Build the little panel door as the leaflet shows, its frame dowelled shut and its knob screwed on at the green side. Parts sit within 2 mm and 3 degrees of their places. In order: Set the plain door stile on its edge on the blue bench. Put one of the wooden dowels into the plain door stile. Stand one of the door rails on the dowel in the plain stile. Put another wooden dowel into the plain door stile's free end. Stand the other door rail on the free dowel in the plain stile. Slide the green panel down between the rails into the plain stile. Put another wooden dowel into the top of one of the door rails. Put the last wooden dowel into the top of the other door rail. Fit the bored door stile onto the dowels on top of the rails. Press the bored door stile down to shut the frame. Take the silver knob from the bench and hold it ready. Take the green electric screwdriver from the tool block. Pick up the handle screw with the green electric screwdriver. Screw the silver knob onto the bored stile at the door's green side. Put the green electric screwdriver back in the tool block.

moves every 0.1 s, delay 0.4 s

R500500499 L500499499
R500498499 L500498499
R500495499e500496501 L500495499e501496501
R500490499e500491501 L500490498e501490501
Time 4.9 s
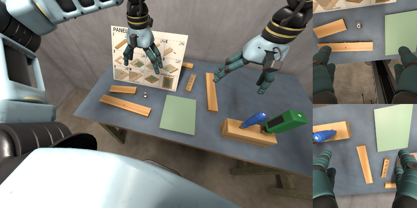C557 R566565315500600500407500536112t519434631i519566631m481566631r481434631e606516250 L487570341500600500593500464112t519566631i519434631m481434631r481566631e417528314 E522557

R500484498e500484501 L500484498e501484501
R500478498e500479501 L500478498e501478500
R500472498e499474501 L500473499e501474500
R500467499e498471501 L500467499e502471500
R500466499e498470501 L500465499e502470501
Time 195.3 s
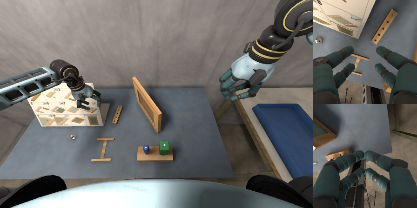C555 R562570309499600501596501473001t519491629i519508629m481508629r481491629e622535264 L412625332500600501592499538038t519527631i519473631m481473631r481527631e380555263 E500555

Rt500506497i500490494m500490494r500511494 L441548458500506501500
Rt500499501i500499500m500499500r500501500 L442548458500506501500
Rt500495503i500506503m500505503r500495503 L445548461501505501500
Rm500505502r500495502 L458547470501504500500
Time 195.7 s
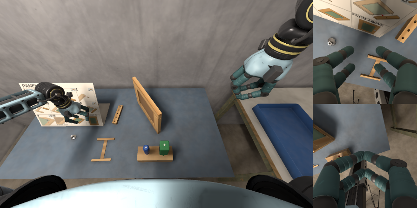C555 R567568308500600500595500468000t519494627i519504626m481505627r481495627e623536261 L394641319501600500594499533037t519526631i519474631m481473631r481527631e376556250 E500555

Rt500497501 L472543480
Rt500511495i500486492m500485492r500515492 L486530489
Rt500522487i500470479m500470479r500530479 L494516495500501501500
Rt500525484i500466474m500466474r500534474
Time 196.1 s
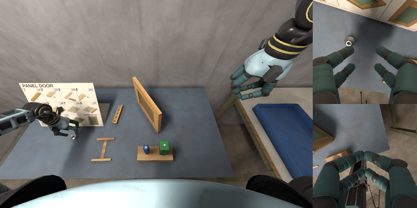C555 R567568309500600500594500467000t519492629i519506627m481507628r481493628e623536262 L376656306501600500596499527037t519526631i519474631m481473631r481526631e375556244 E500555

Rt500518489i500474481m500473480r500527480
R501500498t500512493i500482488m500481488r500519487
Rt500506497i500490494m500490494r500511494 L501499499
Rt500499501i500499500m500499500r500502500
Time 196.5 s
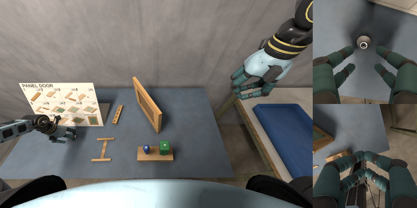C555 R567568309501600500594500467000t519494628i519505627m481505627r481495627e623536262 L369667301501600500597499525037t519526631i519474631m481473631r481526631e376559245 E500555

Rt500495502i500506502m500505502r500495502
Ri500506502m500505502
Rt500497501
Rt500510495i500486492m500485492r500515492 L501499500
Rt500521488i500470480m500470480r500530480
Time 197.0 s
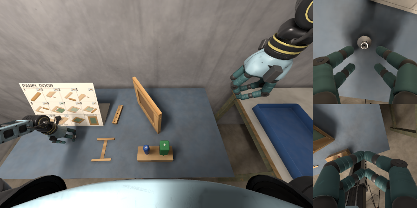C555 R567568309501600500594500467000t519493628i519505627m481506627r481494627e623536262 L369668301500600500597499524037t519526631i519474631m481473631r481526631e376560246 E500555

Rt500525485i500466475m500466474r500534474
Rt500518489i500474482m500473480r500527480
Rt500512493i500482489m500481487r500519487
Rt500506497i500491495m500489494r500511494
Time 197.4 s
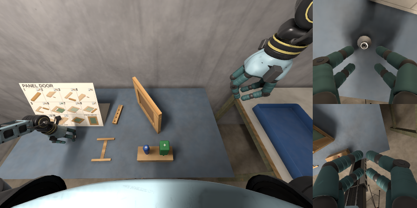C555 R567568309501600500594500467001t519491629i519508628m481508628r481492628e623536262 L369668301500600501597499524037t519526631i519474631m481473631r481526631e376559246 E500555

Rt500500501i500500501m500499499r500502499
Rt500496502i500507503m500505502r500495502
Rt500496502m500505502
hold
Rt500507497i500490495m500490495r500510495
Rt500519490i500474484m500474484r500526484 L501500500t500497500i500503500m500503500r500496500
Rt500525484i500465474m500465474r500534474 L500504499t500496500i500505500m500504500r500494500
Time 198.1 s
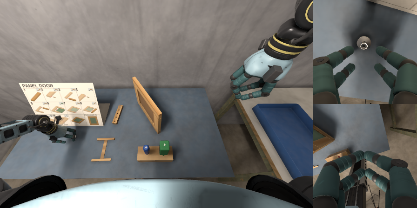C555 R567568309501600500594500467000t519491629i519507628m481508628r481492628e623536262 L369668301500600501597499524037t519526631i519474631m481473631r481526631e376560246 E500555

Rt500518489i500475482m500474481r500526481 L500510499t500496500m500504500
Rt500511494i500483490m500482489r500518489 L499515499500500501500t500496500i500505500m500504500r500494500
Rt500505498i500492496m500491495r500509495 L500518499t500496500i500505500m500504500r500494500e504507514
Rt500498501i500501501m500500501r500500501 L500514499t500496500i500505500m500504500r500494500
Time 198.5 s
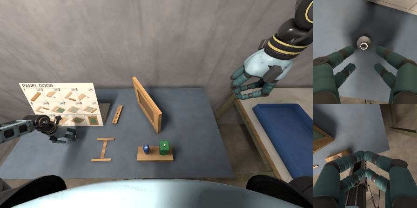C555 R567568309501600500594500467000t519494628i519504626m481505627r481495627e623536262 L369668301500600501597499524034t519525631i519475631m481474631r481525631e376560246 E500555

Rt500496502i500506502m500505502r500495502 Lt500496500i500505500m500504500r500494500
Rt500496502i500506502 Lt500496500i500505500m500504500r500494500
Rt500499500i500501500m500500499r500500499 Lt500496500i500505500m500504500r500494499
Rt500513493i500483490m500482489r500518489 Lt500496500i500505500m500504500r500494500
